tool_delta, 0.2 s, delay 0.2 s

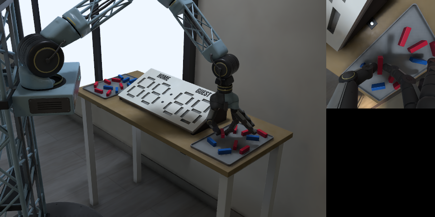R 253 771 1423, 4 100 0, 100 -4 -3, 11, tips 0 -20 176, 30 122 159, 0 14 178, -30 120 161. Base. Camera 822, 0 43 90, 100 -1 0

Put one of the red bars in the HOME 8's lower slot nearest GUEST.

R558437459496505518489t500503499i500490507m500495498r500491506 B500500500
